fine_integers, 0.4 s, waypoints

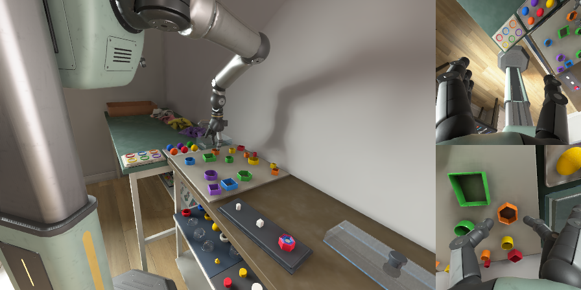R 565 -236 59, 3 2 -100, 82 57 3, 53, tips 0 -36 145, 23 102 129, 0 35 147, -23 103 129. L 395 116 441, 0 0 -100, 0 -100 0, 126, tips 0 76 145, 23 -74 147, 0 -74 147, -23 -74 147. Camera -372 -467 435, 91 21 -36, 24 -97 4
56502,-23633,5856,14433,27731,400,5270,0,-3589,14457,2303,10230,12947,0,3451,14681,-2303,10255,12915,39459,11592,44082,-31414,-16,36,12610,0,7573,14487,2303,-7402,14656,0,-7403,14656,-2303,-7403,14656

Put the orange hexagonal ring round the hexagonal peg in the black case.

56473,-23725,2768,14425,27734,267,5284,0,-3681,14452,2303,10243,12976,0,3463,14688,-2303,10200,12979,39473,11587,44074,-31419,-44,37,12610,0,7573,14486,2303,-7402,14656,0,-7403,14656,-2303,-7403,14656
